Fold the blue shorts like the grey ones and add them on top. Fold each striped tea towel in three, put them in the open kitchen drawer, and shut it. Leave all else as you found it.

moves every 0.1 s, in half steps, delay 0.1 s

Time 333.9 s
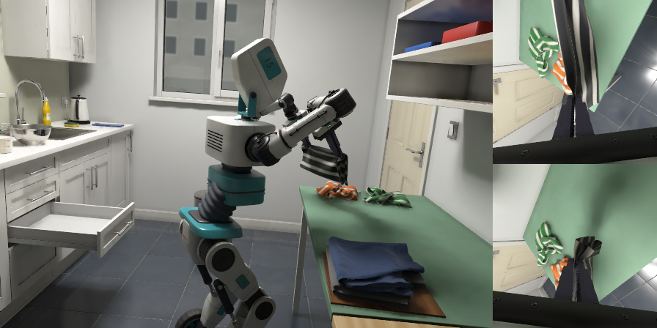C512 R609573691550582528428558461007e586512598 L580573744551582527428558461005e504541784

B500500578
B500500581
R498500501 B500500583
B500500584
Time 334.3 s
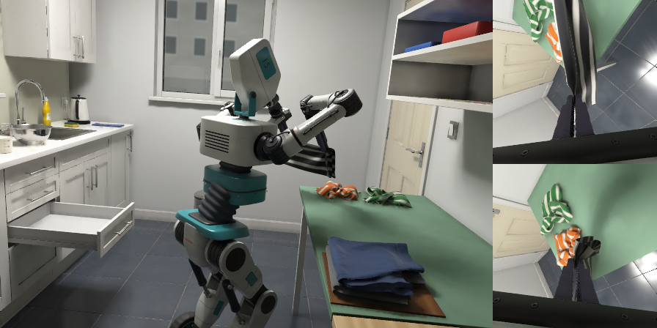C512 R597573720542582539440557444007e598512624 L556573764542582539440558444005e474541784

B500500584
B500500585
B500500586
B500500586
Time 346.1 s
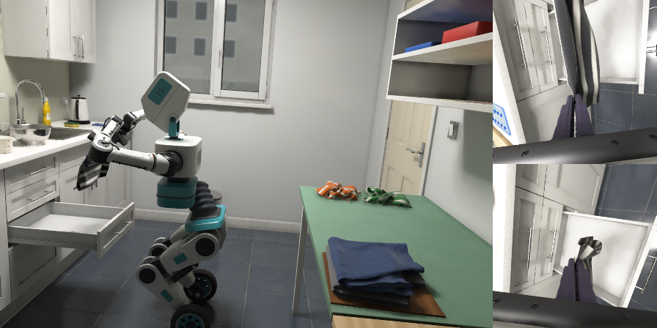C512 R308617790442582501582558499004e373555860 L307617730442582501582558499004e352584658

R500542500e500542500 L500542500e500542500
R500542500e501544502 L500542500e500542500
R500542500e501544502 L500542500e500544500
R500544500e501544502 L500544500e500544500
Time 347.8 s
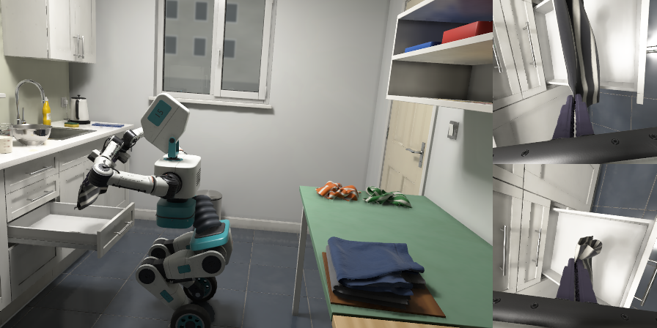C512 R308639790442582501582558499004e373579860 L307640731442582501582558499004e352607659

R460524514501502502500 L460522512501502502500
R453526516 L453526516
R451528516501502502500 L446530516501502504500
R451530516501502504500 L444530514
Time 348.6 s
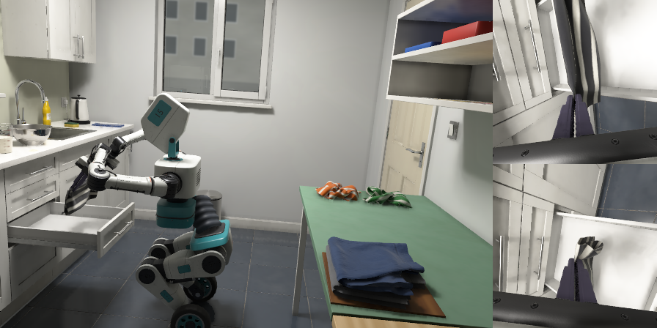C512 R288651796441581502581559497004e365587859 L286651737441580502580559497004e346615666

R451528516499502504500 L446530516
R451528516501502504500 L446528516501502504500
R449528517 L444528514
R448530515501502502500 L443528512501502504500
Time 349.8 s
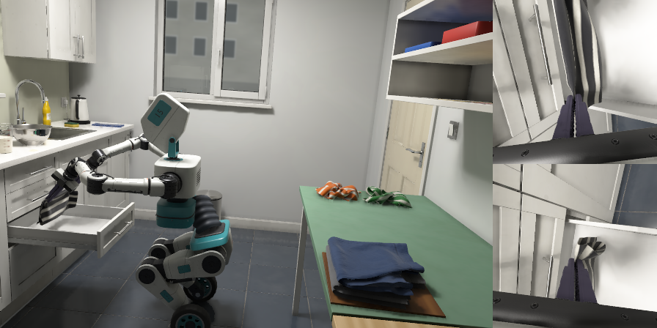C512 R254670804436577505576564495004e351602849 L250670744436576504576565495004e340625684

R447528511500500506500 L446530507501500504500
R451530510 L450532506502500506500
R466544506 L464544504
R484554501 L482556501
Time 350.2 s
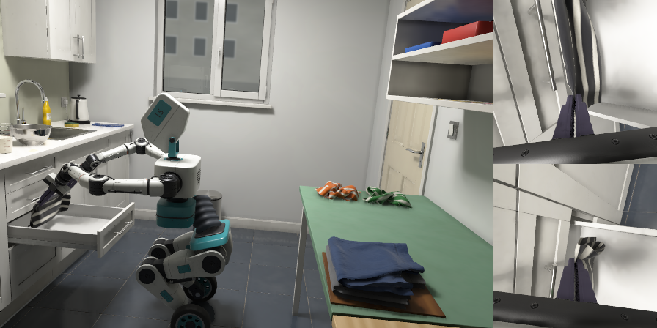C512 R243677806434575505575566495004e347610844 L239677746434575505574567494004e339630693

R498558501 L498560499
R510556499 L510558497
R522554498 L522554496
R530552497 L530550497
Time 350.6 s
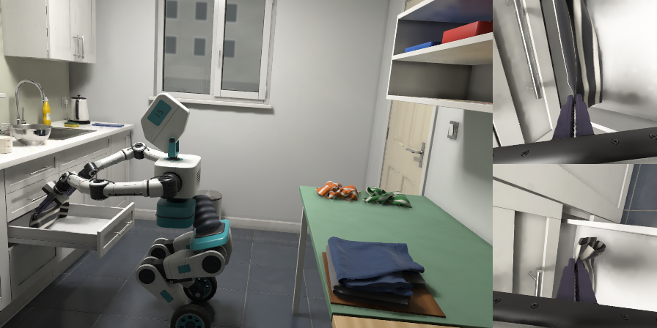C512 R244690806433574505574567495004e346615844 L239690746433574505574567494004e339636691

R529542498 L529542498
R523532500e501502504 L522530498
R513516501 L512516499
hold
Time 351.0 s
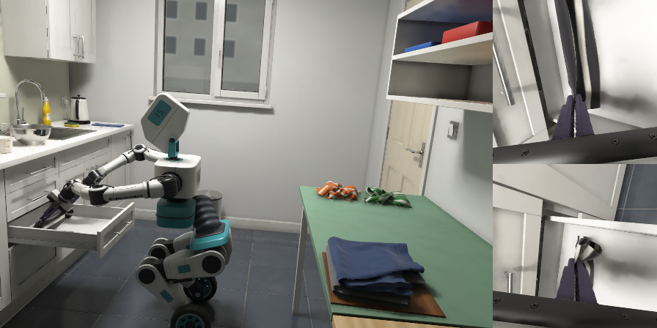C512 R249698806433574505574567495004e346616846 L245698746433574505574567494004e340640687

hold
hold
R494490502501500502500 L494490500501500502500
R488480501501500504500 L487480499499500504500
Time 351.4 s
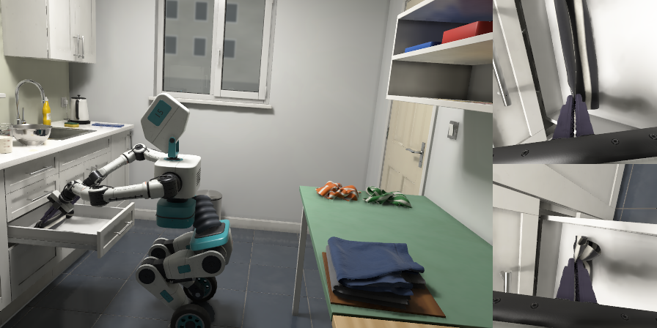C512 R249698806433574505574567495004e347616846 L244698746433574506574567494004e340640687

R480470504502500506500 L481470499500500506500
R478464504500500508500 L477464500500498508500
R476460505501500510500 L475462501500498508500e498478507
R476460505501500510500 L477462500501500510500
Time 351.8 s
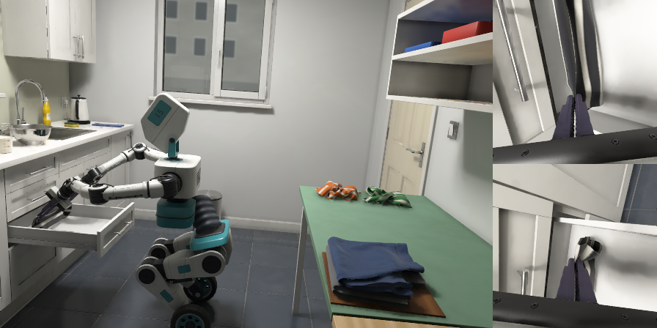C512 R244690806429570505570571495004e347614846 L240690746429570505570571495004e340637689

R476460503501500512500 L477458498501500512500
R478460502502502514500 L477460498502500514500
R482464503502502514500 L481466499502498514500
R486474502501500510500 L487474499501498510500
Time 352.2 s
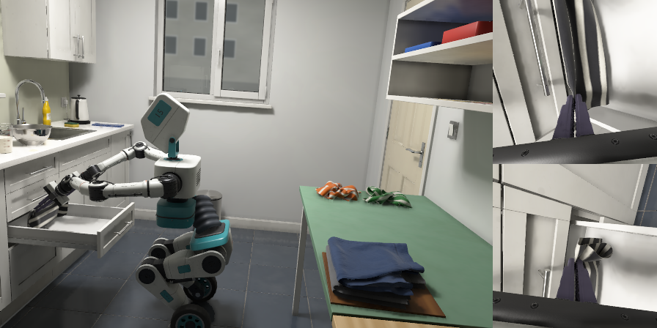C512 R240682806423564506563577495004e347612846 L235682746423564506563577496004e339634689

R492486502500500506500 L492484500500500506500
hold
hold
L501502498
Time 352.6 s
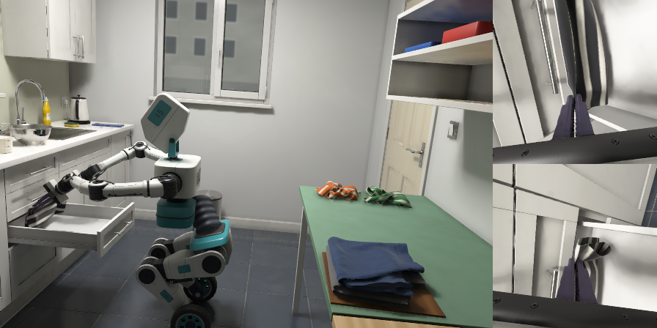C512 R239680806421562506561579495004e347612846 L234680747421561506561579495004e339634689

hold
hold
hold
hold
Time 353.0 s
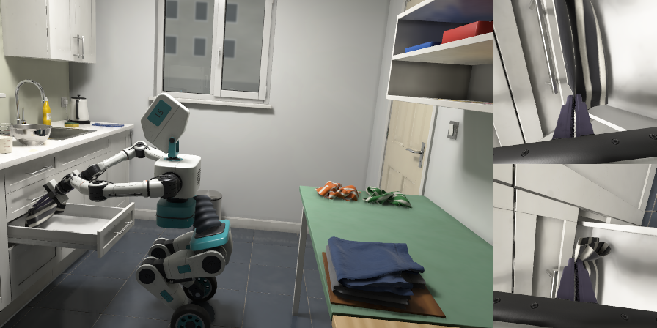C512 R239680806421562506561579495004e347612846 L234680747421562506561579495004e339634688

hold
R502504501 L501506498
R504512501 L506512498
R509520502 L510518497
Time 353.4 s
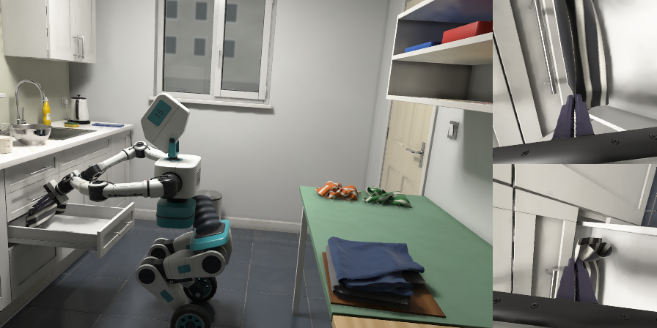C512 R239681806421562506561579495004e347613846 L235681747421562506561579495004e340635688

R513522501 L512522497
R517520501 L516522497
R519520501 L520520496
R523516500 L522516498
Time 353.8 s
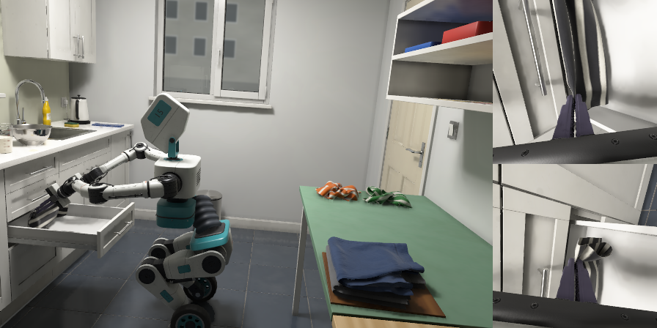C512 R243686806421561505561579495004e348614848 L238686746421561507561579495004e340637685

R525514499e504494507 L524514497
R525512499 L526512497
R525510499 L526512497
R525512501 L524512497
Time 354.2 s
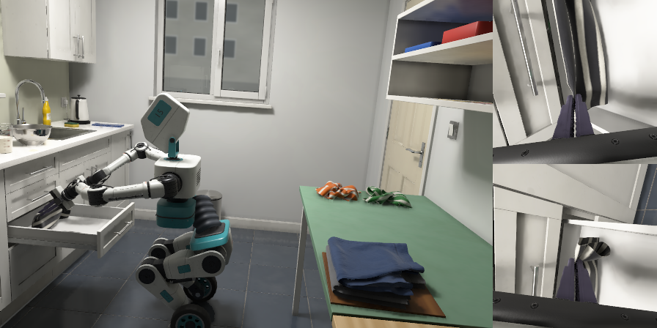C512 R248689806421562506561579495004e349614850 L244689746421561507561579495004e341639681

R525512499 L524510497
R521510500 L520510496
R516506499 L515508496
R509504502
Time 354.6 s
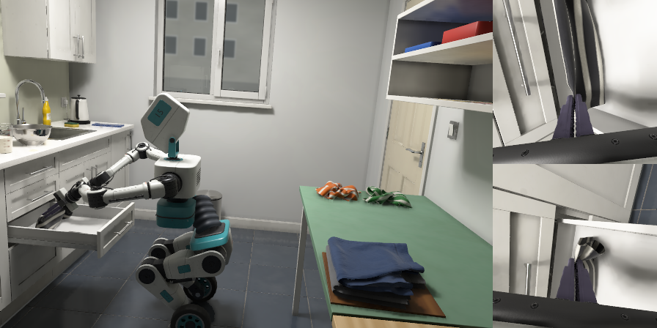C512 R253690805421562505561579495004e349614852 L248691745421561507561579495004e342640679

R502502501
hold
hold
hold
R507502502 L508502498
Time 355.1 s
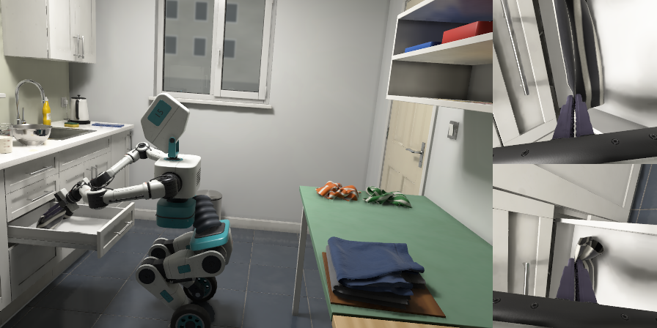C512 R253691805421562505561579495004e350615852 L248691745421562506561579495004e342640679

R515504502502500499500 L516504497499500498500
R523508500501500498500 L524508497
R529510500 L528510496499498496500
R533510499501500496500 L532512495e503498489
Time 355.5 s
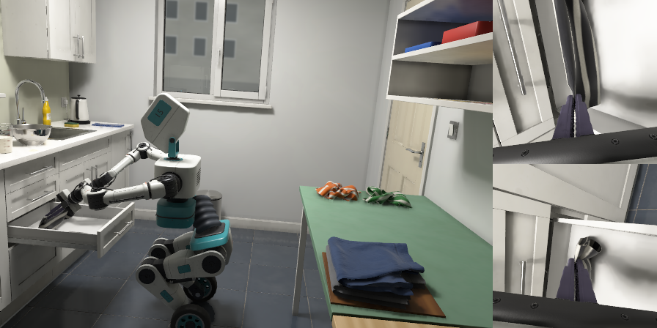C512 R258692805422562505562578496004e350615854 L253692745422563506563578495004e343641676

R531510499 L532512495499500496500
R531514499501502496500 L532514495499500496500
R531518499500502494500 L530518497500498494500
R529520500 L528518496500498494500
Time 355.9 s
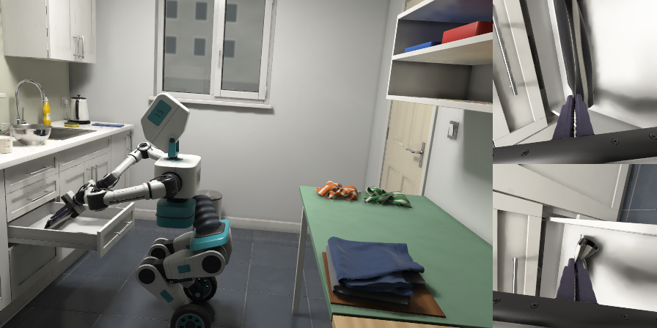C512 R265695804424565506565576495004e351615856 L260695744424565506565576495004e344641674

R527520500498500494500 L528518496498500494500
R529522500500500494500e503496503 L528520496498500494500
R529520498500500494500 L528522496
R527522499500500494500 L528524496498498494500
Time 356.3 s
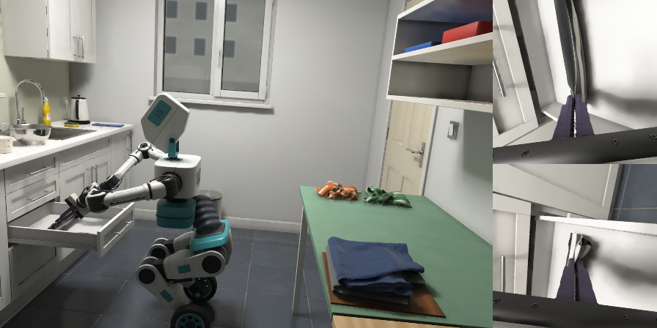C512 R271699804427568505568573495004e352615857 L266700744427568506568573495004e345643672

R525524501500502494500 L526524497500500494500
R525528499500502494500 L524526497500500494500
R523528500500500494500 L522528496498500494500
R523528500500500494500 L522528496498500492500e501500498
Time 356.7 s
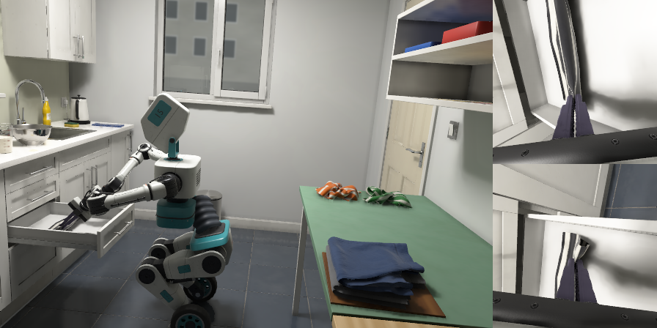C512 R276705804430571505571570494004e352617857 L271705744430571506571570494004e346645671

R521528500500500494500 L522528496
R519524501500500494500 L518522497500498494500
R515518500 L514518498
hold
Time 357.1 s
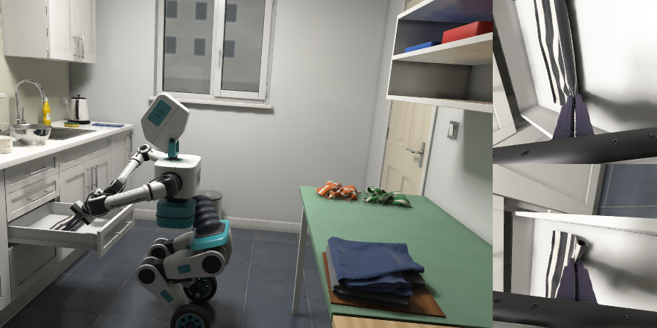C512 R280710803433574505574567494004e352619857 L275710743433574505574567495004e346646670

L502504499
hold
hold
R501504502 L502504499
R502510501 L504508499
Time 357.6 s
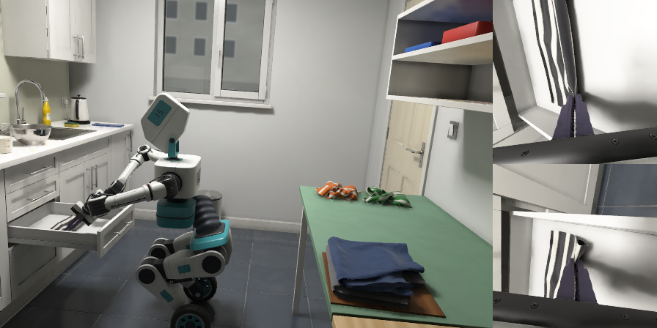C512 R280710803433574505574567494004e352619857 L276711743433574505574567495004e346646670

R504514501 L504514499
R506516500 L506516498
R506518500 L506518500
R506518500 L506518500
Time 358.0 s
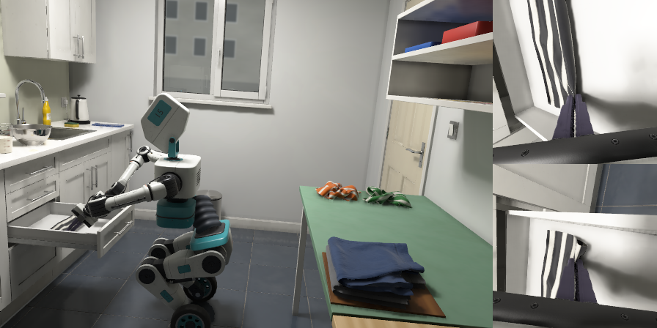C512 R281714803433574505574567494004e351622857 L277714743433574505574567495004e347648670

R504516501 L506516500
R504512501 L504510499
L502506499
hold
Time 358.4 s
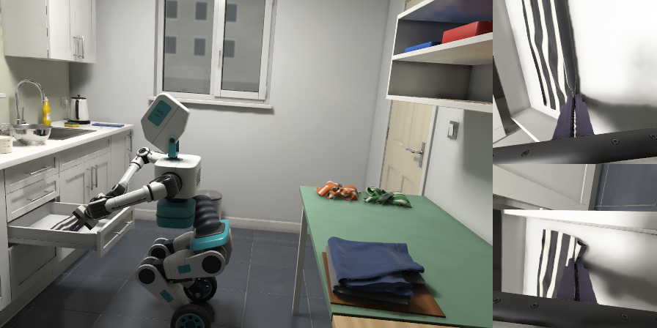C512 R282716803433574505574567494004e351623857 L278716743433574505574567495004e347649670

hold
hold
R498500501499500498510 L498498501499500498510
R496498501499500498522 L496496501500500500522
R494496502 L496496499
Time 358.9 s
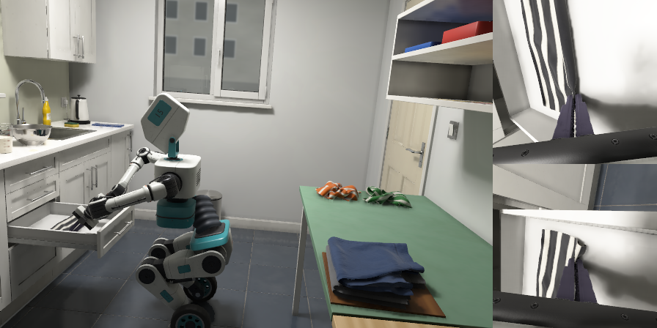C512 R282716803433574505574567494010e351623857 L277716743433574505574567495004e347649671

R496496501 L496498499500500500500
R502504499
hold
hold
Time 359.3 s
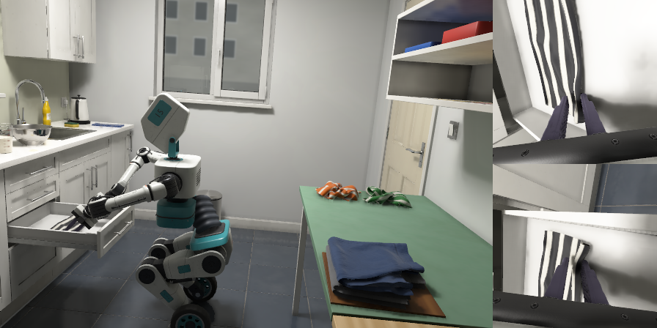C512 R281715803433574505574567494025e351623857 L276715743433574505574568495026e347649671

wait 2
R514494498501500496500e499486496 L515494502499500496500
R527484499500500494500e506476505 L527484500500500492500
R536470496499500490500e509470508 L535470498501500489500
R539462497498500486500 L538462495498500486500
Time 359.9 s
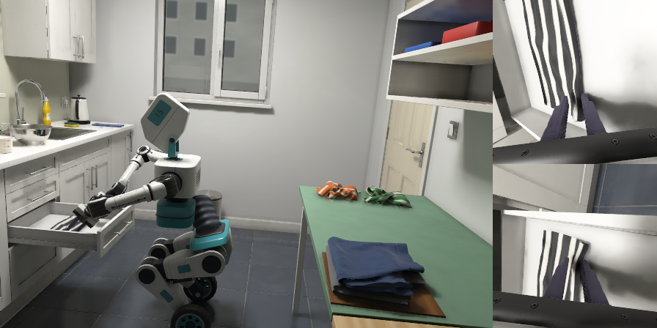C512 R285713803436576505576565494026e352618858 L280713743435576505576565494026e347647669

R528450496499500482500e515470516 L530450496496500480500
R518448499499500475500e514472513 L518448499497500476500
R512442499499500473500 L513444501499500473500
R510440499497500476500 L513442501499500475500
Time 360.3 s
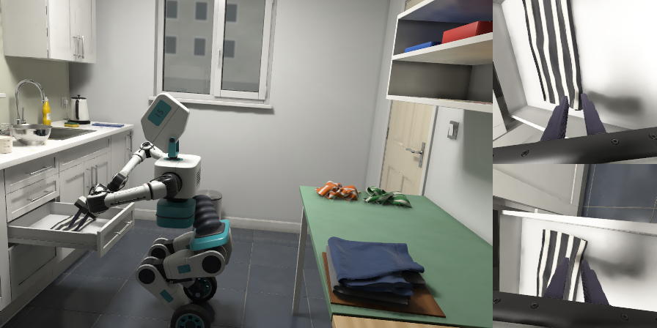C512 R291702803448585504585552494026e356611861 L286702742448585504585552493026e345638669

R510442499497500476500 L510440499497500476500
R512442499498500478500 L510440499498500478500
R512440497499500482500 L510440499499500482500
R510440497500500485500 L510440499498500486500
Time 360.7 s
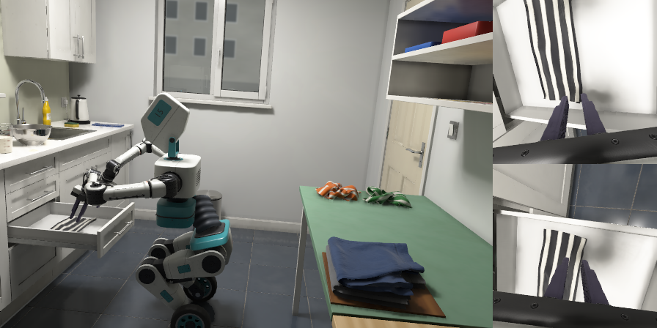C512 R293689803463593502593537493026e358604861 L288689742463593503593537493026e343630672

R510440499501500487500 L508440500499500488500
R510440499499500488500 L508440500499500488500
R508440500499500488500 L508440500499500488500e498462513
R508442500499502488500 L508442500499500488500
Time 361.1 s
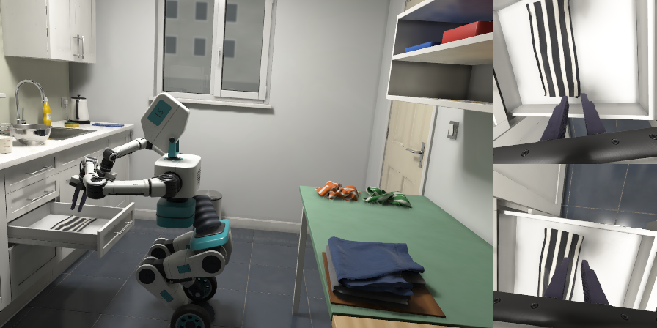C512 R295675802472596502596528493026e359600860 L290675742472596502596528492026e342623675

R508452500499502490500e502478487 L508452498499500490500
R504464501500500492500 L506464498500500492500
R502482501 L502480499
L501494502
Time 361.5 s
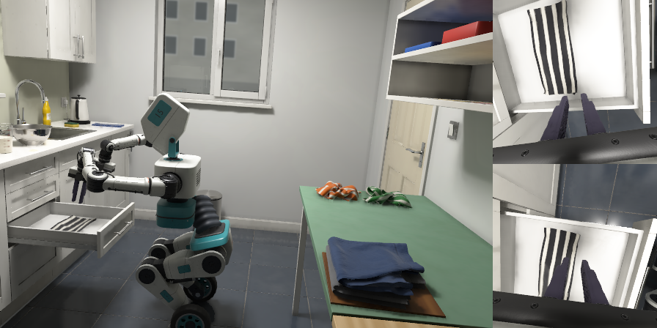C512 R297666802479598501597521493026e359596859 L292666742479598502598521492026e342619677

hold
hold
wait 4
L498502499
hold
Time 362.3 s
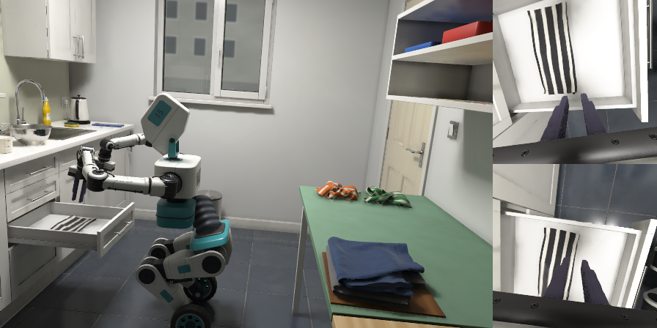C512 R297666802479598501597521493026e359596859 L292666742479598502598521492026e342619677

L500500500
hold
R503498497500496500503 L503498497500496500500
R506496492501488502500 L507496490502490499500
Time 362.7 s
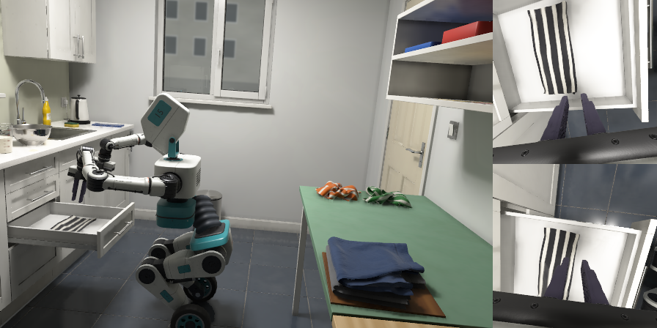C512 R297666802479598501598521494026e359596859 L292666742479598502598521493026e342619677

R513494486503480503505 L513494482502484499505
R517494480504472505500 L519494474504478499500
R521492477502468506503 L522492469504474499508
R521492477501468504500 L524492468503472497500
